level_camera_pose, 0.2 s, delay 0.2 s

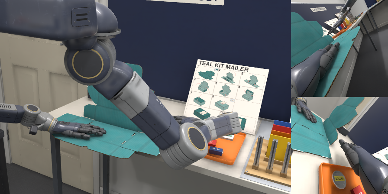R 160 538 1036, -26 91 32, -55 -41 73, 28, tips 56 104 74, 26 140 101, 4 153 102, -18 144 98, -39 121 88. L -219 600 1060, 49 87 -4, -87 48 -7, 29, tips 55 -104 74, 27 -144 97, 4 -153 103, -18 -145 98, -40 -123 85. Base. Camera 1344, 2 33 94, 100 -5 0
R540634509474591532445459573028t500500500i500500500m500500500r500500500l500500500 L445650515549587496413548493029t500500500i500500500m500500500r500500500l500500500 B500500500

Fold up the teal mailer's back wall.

R527633489474593526450464579028t499500500i501503496m500499501l500502497 L443653514541591489409540491028t501501501m500501501r501514513l501522517
